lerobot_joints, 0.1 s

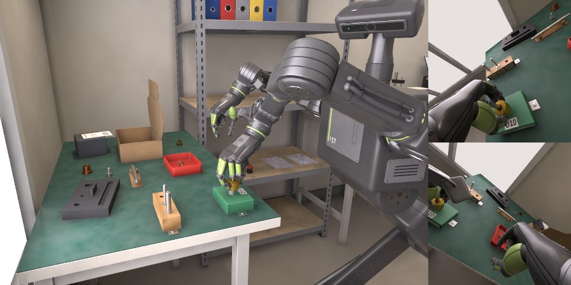R joints 112 76 -91 135 -99 76 -129, 386 -249 143, -1 1 -100, 98 19 0, 15, tips 15 26 124, 15 69 125, 6 43 74, -10 40 66, -22 39 59. L joints 117 4 -110 114 79 -87 130, 401 -19 66, 0 1 -100, -93 -37 -1, 25, tips 15 -27 124, 24 -67 125, 7 -67 124, -10 -40 61, -21 -40 56. Torso joints 305. Base. Camera 574 732 417, -15 -94 -29, -99 16 0
{"right_j1.pos": 112.3, "right_j2.pos": 76.1, "right_j3.pos": -91.1, "right_j4.pos": 134.9, "right_j5.pos": -99.4, "right_j6.pos": 76.3, "right_j7.pos": -129.3, "right_grip.pos": 16, "right_thumb_x.pos": 15.0, "right_thumb_y.pos": 25.6, "right_thumb_z.pos": 124.2, "right_index_x.pos": 15.0, "right_index_y.pos": 68.7, "right_index_z.pos": 125.4, "right_middle_x.pos": 6.4, "right_middle_y.pos": 43.3, "right_middle_z.pos": 73.7, "right_ring_x.pos": -10.0, "right_ring_y.pos": 39.8, "right_ring_z.pos": 66.2, "right_little_x.pos": -21.7, "right_little_y.pos": 39.2, "right_little_z.pos": 59.4, "left_j1.pos": 117.1, "left_j2.pos": 4.1, "left_j3.pos": -109.9, "left_j4.pos": 113.7, "left_j5.pos": 78.9, "left_j6.pos": -87.0, "left_j7.pos": 129.8, "left_grip.pos": 26, "left_thumb_x.pos": 15.4, "left_thumb_y.pos": -26.7, "left_thumb_z.pos": 123.6, "left_index_x.pos": 24.5, "left_index_y.pos": -67.3, "left_index_z.pos": 124.8, "left_middle_x.pos": 6.5, "left_middle_y.pos": -66.7, "left_middle_z.pos": 124.2, "left_ring_x.pos": -10.1, "left_ring_y.pos": -40.4, "left_ring_z.pos": 61.4, "left_little_x.pos": -20.8, "left_little_y.pos": -39.7, "left_little_z.pos": 55.5, "t1.pos": 305.3, "forward.pos": 0.0, "left.pos": 0.0, "turn_left.pos": 0.0}

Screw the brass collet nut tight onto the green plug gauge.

{"right_j1.pos": 112.3, "right_j2.pos": 76.1, "right_j3.pos": -91.1, "right_j4.pos": 134.9, "right_j5.pos": -99.4, "right_j6.pos": 76.3, "right_j7.pos": -129.3, "right_grip.pos": 16, "right_thumb_x.pos": 14.9, "right_thumb_y.pos": 25.1, "right_thumb_z.pos": 124.1, "right_index_x.pos": 14.8, "right_index_y.pos": 68.9, "right_index_z.pos": 125.4, "right_middle_x.pos": 6.3, "right_middle_y.pos": 43.7, "right_middle_z.pos": 73.2, "right_ring_x.pos": -10.0, "right_ring_y.pos": 39.8, "right_ring_z.pos": 66.1, "right_little_x.pos": -21.5, "right_little_y.pos": 39.2, "right_little_z.pos": 59.4, "left_j1.pos": 117.7, "left_j2.pos": 10.1, "left_j3.pos": -111.0, "left_j4.pos": 119.4, "left_j5.pos": 70.9, "left_j6.pos": -77.4, "left_j7.pos": 115.8, "left_grip.pos": 11, "left_thumb_x.pos": 17.4, "left_thumb_y.pos": -56.7, "left_thumb_z.pos": 112.6, "left_index_x.pos": 21.5, "left_index_y.pos": -52.3, "left_index_z.pos": 119.8, "left_middle_x.pos": 5.5, "left_middle_y.pos": -54.7, "left_middle_z.pos": 119.2, "left_ring_x.pos": -10.1, "left_ring_y.pos": -40.4, "left_ring_z.pos": 59.1, "left_little_x.pos": -20.9, "left_little_y.pos": -39.4, "left_little_z.pos": 54.1, "t1.pos": 305.2, "forward.pos": -0.2, "left.pos": 0.0, "turn_left.pos": 0.0}
